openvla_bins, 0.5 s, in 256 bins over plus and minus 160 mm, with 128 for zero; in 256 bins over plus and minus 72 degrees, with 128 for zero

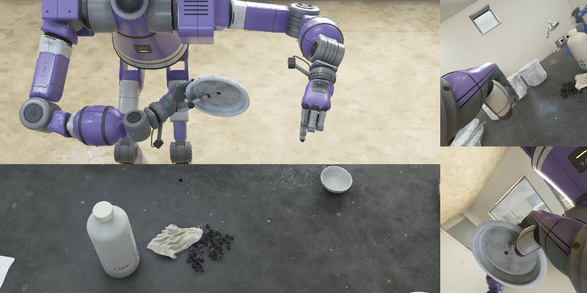R -40 -151 1294, 98 -16 -11, -3 -69 72, 0, tips 18 46 121, 21 59 126, 6 56 125, -13 53 121. L 200 -24 1052, -15 95 26, 20 -23 95, 0, tips 21 -44 80, 18 -48 125, 6 -44 74, -10 -40 67. Camera 1003, 1 -65 -76

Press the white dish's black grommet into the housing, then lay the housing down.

134 138 104 174 154 120 0 128 128 128 128 128 128 128 128 128 128 128 128 128 128 128 128 128 128 0 128 128 128 128 128 128 128 128 128 128 128 128
